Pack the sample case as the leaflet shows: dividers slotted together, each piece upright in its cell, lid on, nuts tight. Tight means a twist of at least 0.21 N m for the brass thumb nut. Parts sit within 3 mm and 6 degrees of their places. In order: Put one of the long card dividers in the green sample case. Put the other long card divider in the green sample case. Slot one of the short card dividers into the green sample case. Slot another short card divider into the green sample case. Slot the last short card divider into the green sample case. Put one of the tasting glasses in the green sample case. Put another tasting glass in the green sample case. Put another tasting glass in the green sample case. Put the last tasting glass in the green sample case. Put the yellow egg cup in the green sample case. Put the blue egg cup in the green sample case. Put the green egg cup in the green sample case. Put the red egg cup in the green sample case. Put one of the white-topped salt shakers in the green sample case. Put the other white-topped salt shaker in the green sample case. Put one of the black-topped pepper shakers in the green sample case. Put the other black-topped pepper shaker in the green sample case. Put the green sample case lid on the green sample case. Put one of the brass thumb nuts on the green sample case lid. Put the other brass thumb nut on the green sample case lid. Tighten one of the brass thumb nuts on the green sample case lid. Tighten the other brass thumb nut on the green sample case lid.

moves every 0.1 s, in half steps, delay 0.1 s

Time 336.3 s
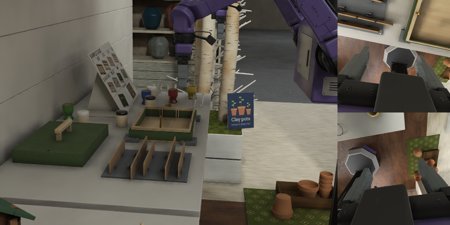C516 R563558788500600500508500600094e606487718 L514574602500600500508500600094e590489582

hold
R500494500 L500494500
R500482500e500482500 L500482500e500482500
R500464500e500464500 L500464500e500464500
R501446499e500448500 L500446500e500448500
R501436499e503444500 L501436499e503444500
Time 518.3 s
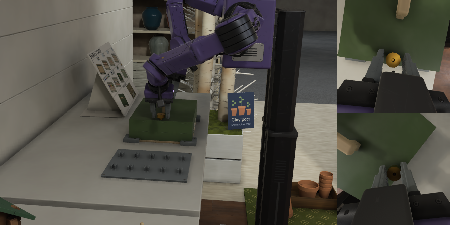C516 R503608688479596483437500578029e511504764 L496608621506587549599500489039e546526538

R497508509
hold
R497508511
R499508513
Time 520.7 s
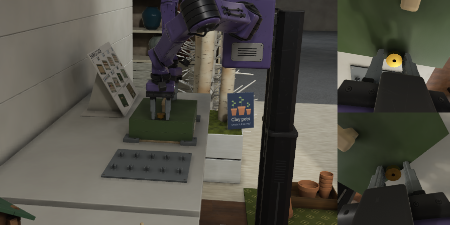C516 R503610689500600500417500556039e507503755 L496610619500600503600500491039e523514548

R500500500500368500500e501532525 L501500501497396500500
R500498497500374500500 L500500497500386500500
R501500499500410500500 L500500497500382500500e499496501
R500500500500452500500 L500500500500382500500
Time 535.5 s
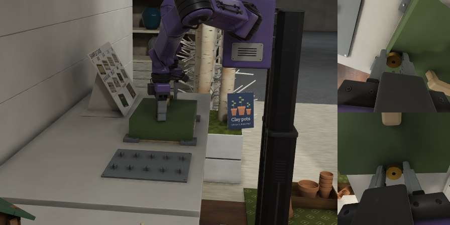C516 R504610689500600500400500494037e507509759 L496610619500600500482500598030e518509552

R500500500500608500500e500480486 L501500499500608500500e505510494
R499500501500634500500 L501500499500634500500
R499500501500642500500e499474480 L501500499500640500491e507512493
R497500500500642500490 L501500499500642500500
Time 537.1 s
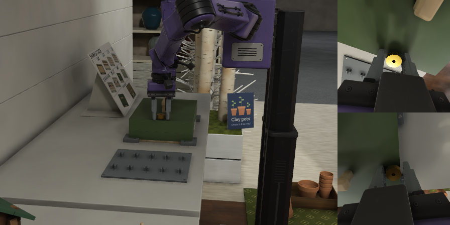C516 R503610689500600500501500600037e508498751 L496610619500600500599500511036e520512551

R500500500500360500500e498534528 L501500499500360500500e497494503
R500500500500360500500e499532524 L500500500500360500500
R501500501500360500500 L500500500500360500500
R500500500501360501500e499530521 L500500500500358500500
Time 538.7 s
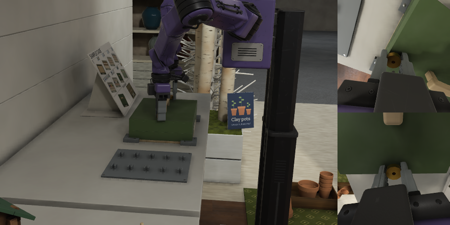C516 R504610689500600500400500502029e507509759 L496610619500600500490500600027e518509553

R499500499500642500500e501474482 L501500499499642499493e503512494
R497498500500642500492 L501498499499642499504
R497498500500642500500e502470480 L501498499499642499500
R497498500500642500500e502470477 L500498497499642499500
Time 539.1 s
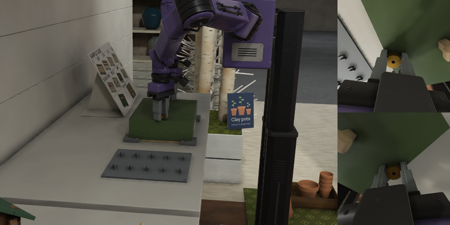C516 R504610689500600500427500568028e507504755 L496610620500600500558500581027e519511552

R497498500500642500500 L500498497499642499500
R496498502500642500500e505466472 L500498497500642500500e505510494
R496498502501642501500e505466469 L500498497500642500500
R496498502501628501510 L498498496500626500510
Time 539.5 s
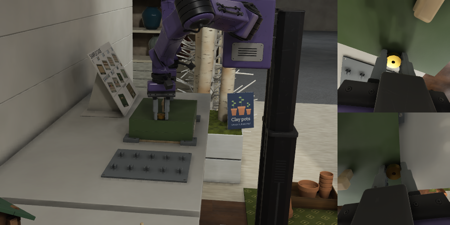C516 R504610689500600500501500600028e507499751 L496610620500600500599500512027e519512551

R496498502501550501509 L498498496499550501500
R497498503501460501500e500508511 L498498496499462501500e501500499
R500500500500392500500 L500500500500394500500
R501500501500366500500e495536534 L501500501500366500500
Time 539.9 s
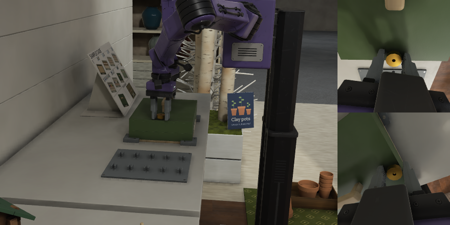C516 R503610689500600500539500592037e508495748 L496610619500600500596500472037e520512551

R501500501500360500500 L501500501500360500500e497492503
R501500501500360500500 L500500500500358500500
R500500500500360500500e497534527 L500500500500360500500e497494506
R500500500500360500500 L500500500500360500500
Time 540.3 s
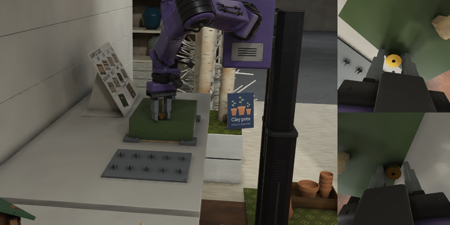C516 R504610689500600500452500588037e507501753 L496610619500600500581500558037e519511551

R500500500500360500500e499534524 L500500500500360500500e497496503
R499500501500360500500 L500500500500358500500
R500502500500360500500e499532518 L500500500500358500500e497496503
R500500500501374501485 L500500500500374500485
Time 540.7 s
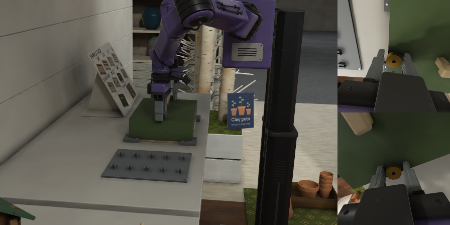C516 R504610689500600500406500534037e507507758 L496610619500600500522500598037e519510552

R500500500501452501500e500512508 L500500500500452500500
R500500500500540500500 L500500500500542500500
R500500500500608500500e500482489 L501500499500608500500
R500500500500634500500 L501500499500634500500e504512496
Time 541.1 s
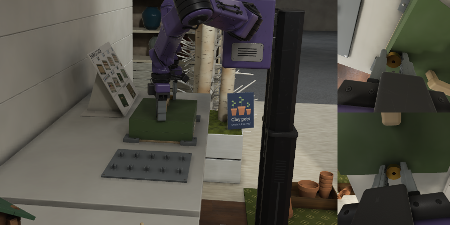C516 R504610689500600500400500503028e507509759 L496610619500600500491500600029e518510553

R500500500500642500492 L501500499500642500500
R497500500500642500500e501470476 L501500499500644500490
R497500500500642500500e501468476 L500500497500644500500
R497500500500642500500e501470476 L500500497499642499500e505510494
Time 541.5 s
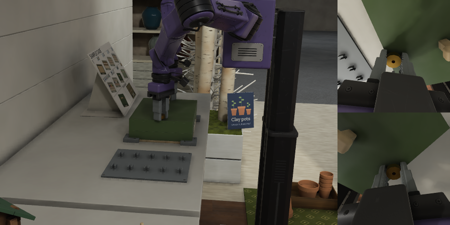C516 R504610689500600500434500575028e507504756 L496610619499600500566500575029e519511552

R499500501500642500504 L500500497499642499500
R499500501500642500500e505464469 L500500497499642499500
R499500501500642500500e505466469 L500500497499642499500
R499498501500628500510 L500500497499628499510
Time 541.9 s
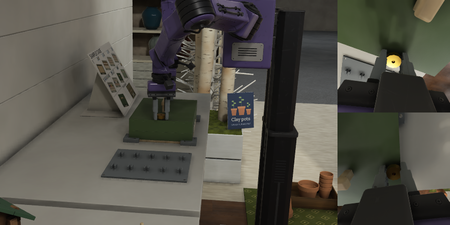C516 R504610689500600499501501600027e507499751 L496610620500600500599500512029e519512551

R499498501500550500500e503490491 L500500497499550499508
R500500500501460499500 L500500497500462500500e503498497
R500500500500392500500 L500498500500394500500
R500500503500366500500e497534530 L499498501500368500500e499496501
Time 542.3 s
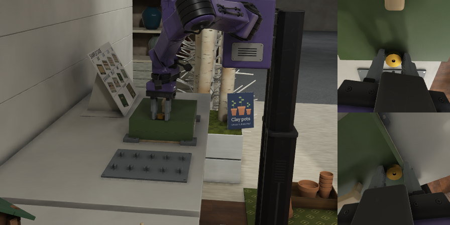C516 R503610689500600500540500592037e508496749 L496610619500600500596500473037e520513551

R500500503500360500500e497534530 L499500501500360500500
R501500501501360501500 L500500500500358500500
R500500500501360501500e496532524 L501500499500358500500e499494504
R500500500500360500500 L501500499500360500500
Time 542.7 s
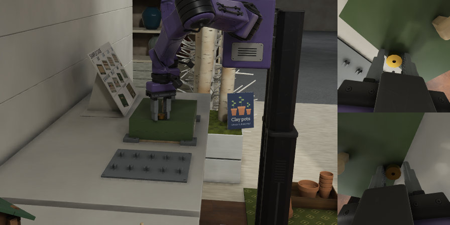C516 R503610689500600500452500588037e507502754 L496610619500600500581500558037e519512551

R501500499500360500500e499534524 L500500500500360500500e497496503
R500500500500360500500 L501500501500360500500
R500500500500358500500e501532520 L501500501500360500500e496494504
R500500500500366500500 L500500500500366500500
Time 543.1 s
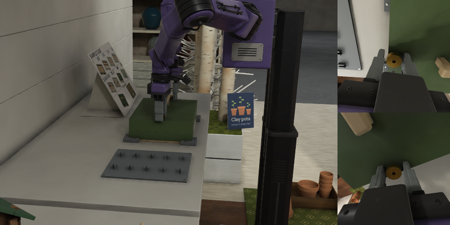C516 R504610689500600500406500534037e507507758 L496610619500600500522500598037e519510552

R500500500500406500500 L500500500500406500500
R500500500500450500500 L500500500500450500500
hold
R500500500
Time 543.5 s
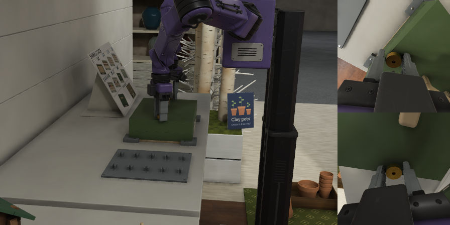C516 R503610689500600500404500472037e507510760 L496610619500600500461500592037e518509553

hold
R500500500500508500485 L500498500500508500485
R500500500500548500500e500496497 L500498500500546500500e504508496
R500500500501592501500 L500500500500590500500
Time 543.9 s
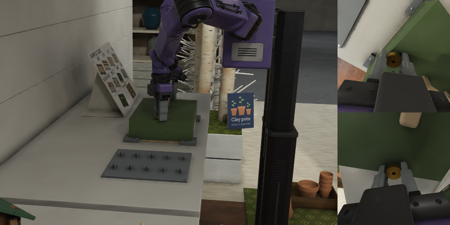C516 R504610689501600500403500474029e507510760 L496610619500600500463500593029e518509553

R500500500501626501500e500480486 L500500500500624500500e503512494
R500500500500638500500 L500498500500638500500
R499500501500640500490e500474483 L501498499500640500490e507510496
R497500500500640500500e501470479 L500498497500640500500
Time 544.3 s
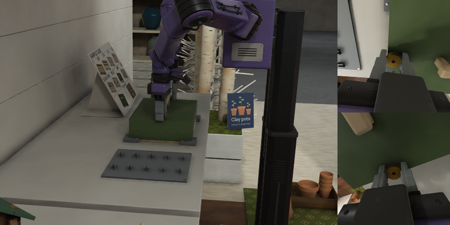C516 R504610689500600500410500543029e507507758 L496610619500600500531500595029e518510552

R497500500500640500500e501472479 L500498497500640500500
R497500500500640500500 L500498497500640500500
R497500500500640500500e502468474 L500498497499640499500e504508496
R497500500500640500500e503468473 L500498497499640499500
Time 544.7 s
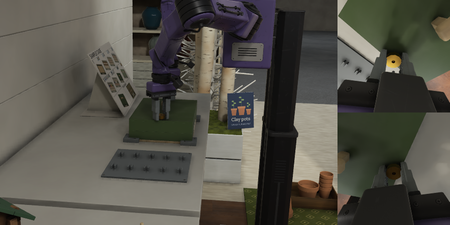C516 R504610689500600500470500595029e507502754 L496610619500600500591500541029e519512551

R496500502501640501500e505470472 L500498497499642499500
R497500503501626501510 L500498497500626500510
R497500503501550501508e503488491 L500498497500548500508
R499500501500460500500 L499498499500460500500
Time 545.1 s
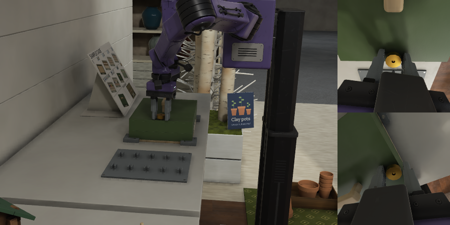C516 R503610689500600500546500589039e508496749 L496610619500600500594500465039e520513550

R500500500500392500500e495528528 L500500500500392500500
R501500501500366500500 L499500501497366500500
R500500500500360500500e495534531 L501500501499360499500e495492506
R500500500500360500500 L500500500500360500500
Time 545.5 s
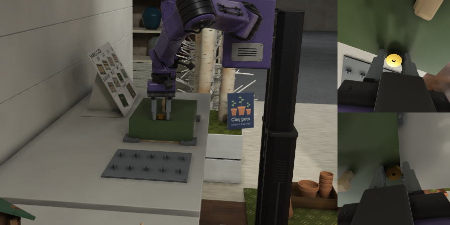C516 R503610689500600500492500600037e507499751 L496610619500600500598500521037e520512551

R500500500500360500500e498534528 L500500500500360500500e499498501
R500500500500360500500e499532524 L500500500500360500500
R500500500500358500500e499534524 L500500500500358500500
R499500501500358500500 L500500500500358500500
